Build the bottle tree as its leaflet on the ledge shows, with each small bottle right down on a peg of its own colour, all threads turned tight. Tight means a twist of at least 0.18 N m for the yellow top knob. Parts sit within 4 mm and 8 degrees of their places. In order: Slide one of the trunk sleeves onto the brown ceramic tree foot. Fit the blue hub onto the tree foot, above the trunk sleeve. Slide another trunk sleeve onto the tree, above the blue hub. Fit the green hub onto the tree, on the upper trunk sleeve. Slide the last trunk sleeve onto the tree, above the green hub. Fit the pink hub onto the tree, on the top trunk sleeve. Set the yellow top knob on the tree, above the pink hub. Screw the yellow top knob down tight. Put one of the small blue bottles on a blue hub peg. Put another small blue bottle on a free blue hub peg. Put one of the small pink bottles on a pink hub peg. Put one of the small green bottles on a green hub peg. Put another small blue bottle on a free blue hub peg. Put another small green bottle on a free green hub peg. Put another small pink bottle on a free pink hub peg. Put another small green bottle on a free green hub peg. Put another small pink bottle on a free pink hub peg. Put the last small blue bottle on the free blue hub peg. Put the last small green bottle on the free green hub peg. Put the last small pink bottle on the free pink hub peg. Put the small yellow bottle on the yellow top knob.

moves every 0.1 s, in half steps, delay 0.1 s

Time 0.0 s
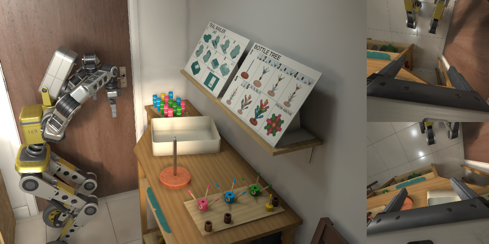C528 R412686636500600500473500596110e378649574 L372692698500600500474500597110e357666762

hold
B500500498
B500500492
B500500484
B500500476
B500500469
R500500498 B500500462
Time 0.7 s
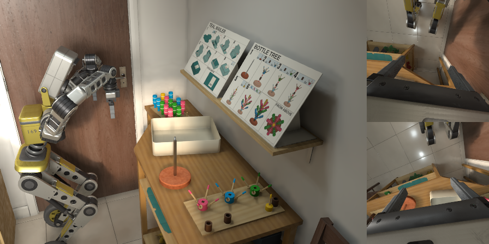C528 R410686630500600500479500598110e372649570 L374692694500600500479500598110e364666759

B500500454
L500500498 B500500447
B500500442
B500500437
R498500500 B500500432
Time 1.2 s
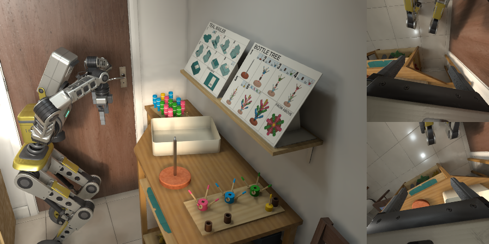C528 R403686612500600500498500600110e353649560 L380692682500600500498500600110e383666746

B500500427
B500500424
B500500421
B500500419
B500500417
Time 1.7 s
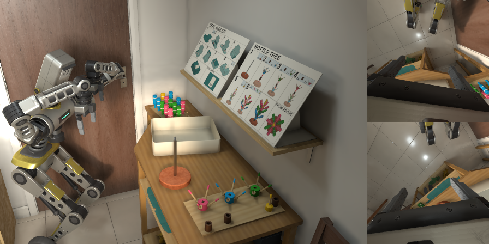C528 R386686589500600500526500597110e322649553 L383692662500600500527500596110e405666723

B500500417
B500500417
B500500418
B500500420
B500500423
